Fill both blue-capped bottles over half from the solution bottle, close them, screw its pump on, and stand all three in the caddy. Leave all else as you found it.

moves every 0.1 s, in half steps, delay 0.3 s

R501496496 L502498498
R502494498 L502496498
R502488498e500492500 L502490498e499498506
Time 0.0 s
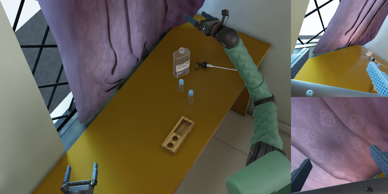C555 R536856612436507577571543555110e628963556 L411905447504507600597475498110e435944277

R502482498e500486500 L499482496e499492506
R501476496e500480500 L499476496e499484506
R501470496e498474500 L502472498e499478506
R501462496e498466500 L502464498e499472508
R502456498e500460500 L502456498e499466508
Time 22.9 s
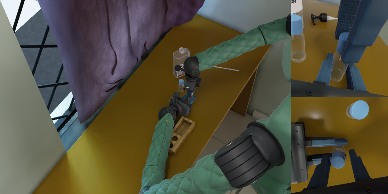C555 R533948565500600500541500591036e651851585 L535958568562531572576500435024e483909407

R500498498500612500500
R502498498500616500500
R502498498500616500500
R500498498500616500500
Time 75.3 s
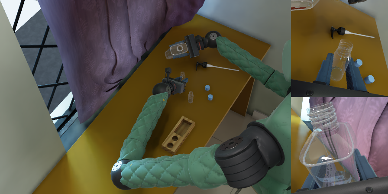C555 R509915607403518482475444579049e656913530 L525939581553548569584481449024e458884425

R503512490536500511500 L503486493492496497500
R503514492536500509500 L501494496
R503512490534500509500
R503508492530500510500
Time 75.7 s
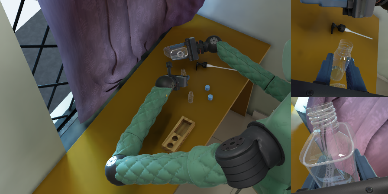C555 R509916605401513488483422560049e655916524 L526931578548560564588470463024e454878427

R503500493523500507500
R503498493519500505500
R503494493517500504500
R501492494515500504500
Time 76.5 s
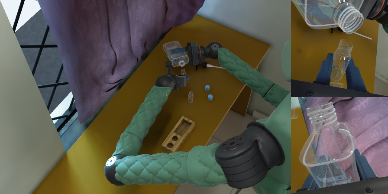C555 R509919602401506492492404528049e653919516 L526930578548560563588468464024e454878427

R501490496515500504500
R501490496513500504500
R501492496
hold
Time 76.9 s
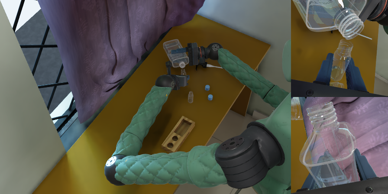C555 R509918601400504492495402519049e652920514 L526930578548560563588468464024e454878427

hold
hold
hold
hold
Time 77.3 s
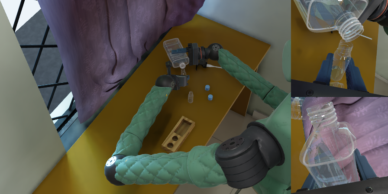C555 R510917601400502493497401513049e652921513 L526930578548560563588468464024e454878427

R502496500
hold
hold
R502496498
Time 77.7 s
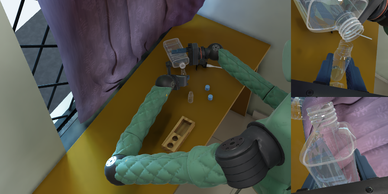C555 R510917601400502492497401513049e652921513 L526930578548560563588468464024e454878427

hold
hold
hold
hold
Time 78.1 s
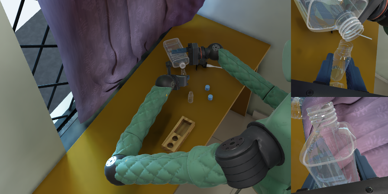C555 R510917601400502492497401513049e652921513 L526930578548560563588468464024e454878427

hold
hold
hold
R502496498502500500500
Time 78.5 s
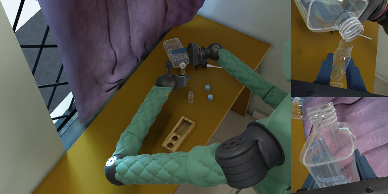C555 R510917601400502492497401513049e652921513 L526930578548560563588468464024e454878427

R502494498504500499500
R502494498506500501500
R502494498
R502494498504500501500
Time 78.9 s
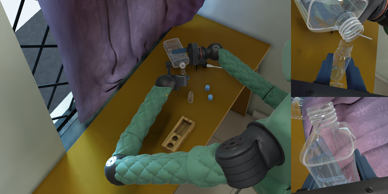C555 R510917601400503493496401513049e652921513 L526930578548560563588468464024e454878427

R502492500507500503500
R502492500507500503500
R502494498506500501500
R502494498506500501500
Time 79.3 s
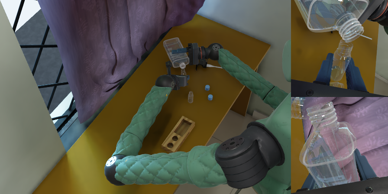C555 R510917601400502493497401510049e652921513 L526930578548560563588468464024e454878427

R502494498506500501500
R500492498506500501500
R502492498506500501500
R502492498507500503500
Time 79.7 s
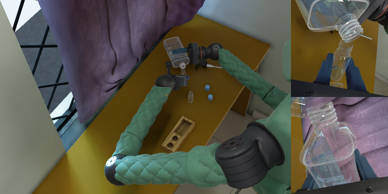C555 R510916601400501493498400506049e652921513 L526930578548560563588468464024e454878427

hold
R502494498504500501500
R502494500506500501500
hold
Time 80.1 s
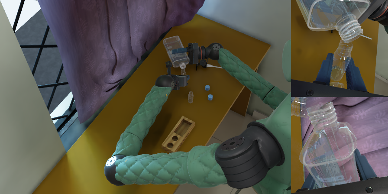C555 R510915601400501493499400502049e651921512 L526931578548560563588468464024e454878427

R502496498504500501500
R502496498504500501500
R502496498504500501500
R502496498
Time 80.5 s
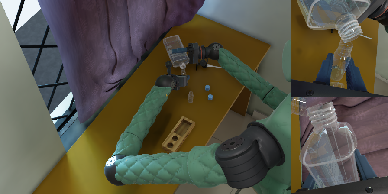C555 R510915601400500493500400499049e651921512 L526931578548561563588468464024e454878427

hold
hold
R502496498
hold
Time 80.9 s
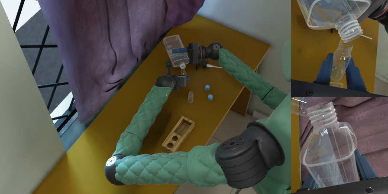C555 R510915601400500493501400498049e651921512 L526931578548561563588468464024e454878427

hold
hold
R502498498
hold
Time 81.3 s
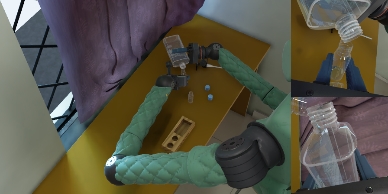C555 R510914601400500493501400498049e651921512 L526931578548561563588468464024e454878427

hold
hold
hold
hold
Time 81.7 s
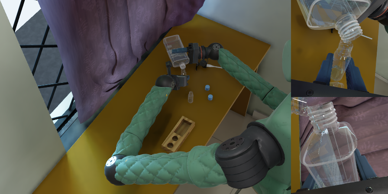C555 R510915601400500493501400498049e651921512 L526931578548561563588468464024e454878427

hold
R502498498
hold
hold
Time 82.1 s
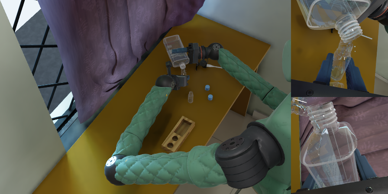C555 R510915601400500493501400498049e651921512 L526931578548561563588468464024e454878427

hold
hold
hold
hold
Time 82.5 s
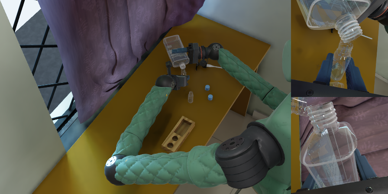C555 R510915601400500493501400498049e651921512 L526931578548561563588468464024e454878427

R502496498504500501500
hold
hold
hold
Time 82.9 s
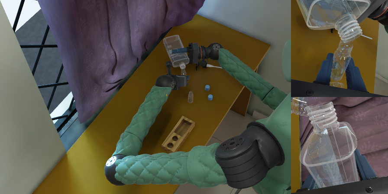C555 R510915601400500493501400498049e651921512 L526931578548561563588468464024e454878427

hold
hold
hold
hold
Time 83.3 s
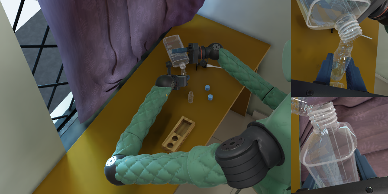C555 R510915601400499493501400497049e651921512 L526931578548561563588468464024e454878427

hold
hold
hold
hold
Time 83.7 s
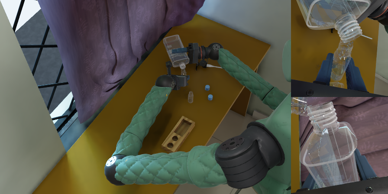C555 R510915601400499493501400497049e651921512 L526931578548561563588468464024e454878427

hold
hold
hold
hold
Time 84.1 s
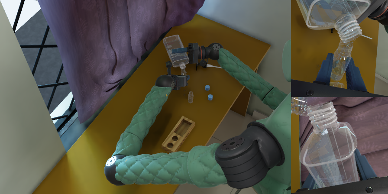C555 R510915601400499493501400497049e651921512 L526931578548561563588468464024e454878427

hold
hold
hold
hold
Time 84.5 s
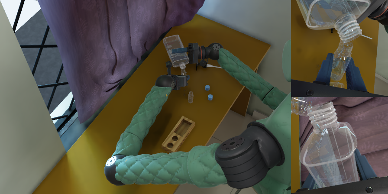C555 R510915601400499493501400497049e651921512 L526931578548561563588469464024e454878427

hold
hold
hold
hold
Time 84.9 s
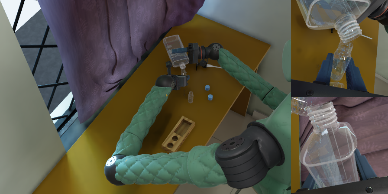C555 R510915601400499493501400497049e651921512 L526931578548561563588469464024e454878427

hold
hold
hold
hold
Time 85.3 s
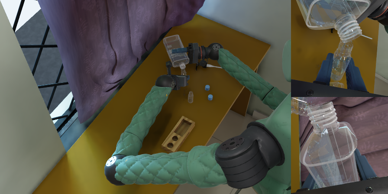C555 R510915601400499493501400497049e651921512 L526931578548561563588469464024e454878427

hold
hold
hold
hold
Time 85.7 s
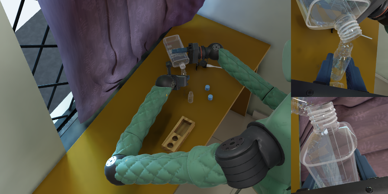C555 R510915601400499493501400497049e651921512 L526931578548561563588469464024e454878427

hold
hold
hold
hold
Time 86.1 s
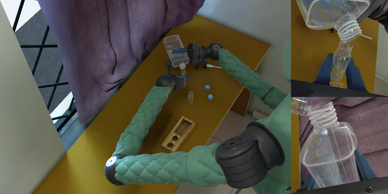C555 R510915601400499493501400497049e650921512 L526931578548561563588469464024e454878427

hold
hold
hold
hold
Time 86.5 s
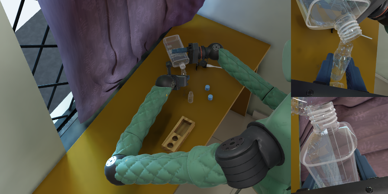C555 R510915601400499493501400497049e650921512 L526931578548561563588469464024e454878427

hold
R504496497504500501500
hold
hold
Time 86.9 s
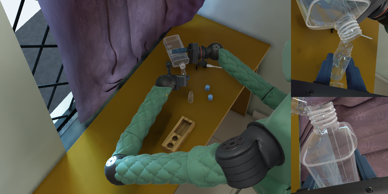C555 R510915601400499493501400497049e650921512 L526931578548561563588469464024e454878427

hold
hold
hold
R502500498498500498500
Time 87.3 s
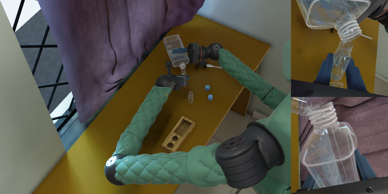C555 R510914601400499493501400496049e650921511 L526931578548561563588469463024e454878427

R502504498492500497500
R502510498485498496500
R502514500479498495500e499492520
R502514500475500494500
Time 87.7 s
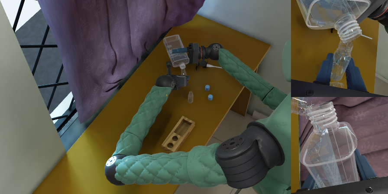C555 R510915601400500493501400497049e651921512 L526931578548561563588469463024e454878427

R502512500477500493500
R502508500481500495500
R502504500487500496500
hold
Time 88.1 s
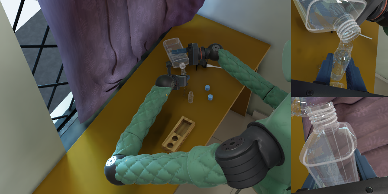C555 R510918601400503493497401512049e652921514 L526931578548561563588469463024e454878427

hold
hold
hold
hold
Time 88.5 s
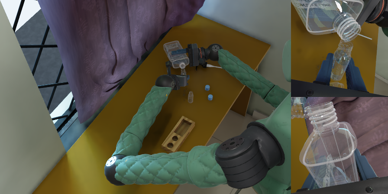C555 R510920602400505492493403523049e653920515 L526930578548560564588468464024e454878427

hold
hold
hold
hold
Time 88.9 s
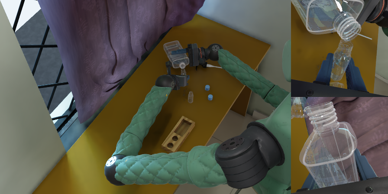C555 R510920602400505492493403522049e653920515 L526930578548560564588468464024e454878427

hold
hold
hold
hold
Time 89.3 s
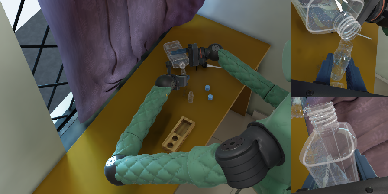C555 R510920602400505492493403522049e653920515 L526931578548560563588468464024e454878427

hold
hold
hold
hold
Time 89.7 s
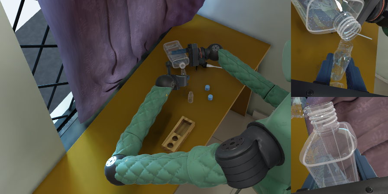C555 R510920602400505492493403522049e653920515 L526930578548560563588468464024e454878427

hold
hold
R502496500500500500500
R500496500496500499500
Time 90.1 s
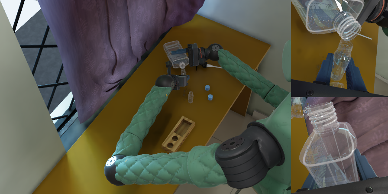C555 R510920602400505492493403522049e653920515 L526930578548560563588468464024e454878427

R500496502492500497500
R499494506483500496500
R497494508477500493500 L502498498
R497494508475500494500 L500506502506502501500
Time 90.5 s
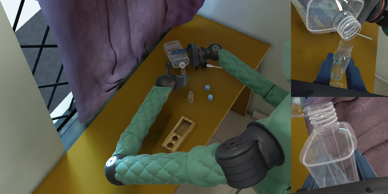C555 R510920602400505492493403524049e653920515 L526930578548560563588468464024e454878427

R497496507477500493500 L499516504512506502500
R499496504481500495500 L499530508519510503500
R499494504487500496500 L498538512525512504500
L498544514529514504500
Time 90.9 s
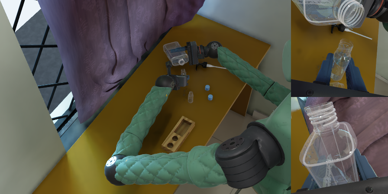C555 R509919604401508491489408538049e654918519 L526931578548560564588469463024e454878426

L496546515531516504500
L494546515531516506500
L496546513531516506500
L497544510529514504500
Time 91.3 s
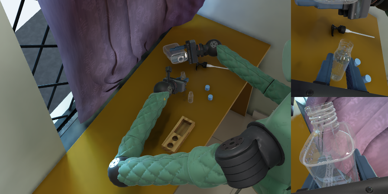C555 R508919605401510490486413548049e654917521 L525939581553550569584479451024e458882426

L499542508525512504500
L499532506519508503500
L499528504512504502500
R502496498500500500500 L498524500506502501500
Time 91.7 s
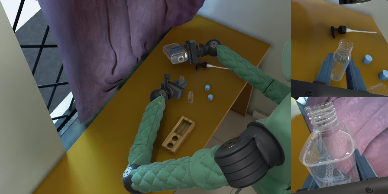C555 R508919605401510490486413548049e654917521 L524950584560537571578493438024e472897424

L502520498
L500510498
R500496498
hold
